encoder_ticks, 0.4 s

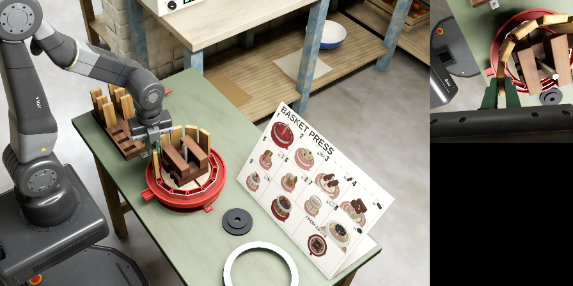R joints -1 16 116 0 48 -74, 365 -62 203, 0 0 -100, 97 -26 0, 11. Torso joints 480. Base. Camera -5 -865 1210, 39 54 -75, 82 -58 1
2041,2233,3371,2049,2589,1202,11,480,0,0,2048

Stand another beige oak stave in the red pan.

2041,2242,3371,2048,2579,1204,0,480,0,0,2048
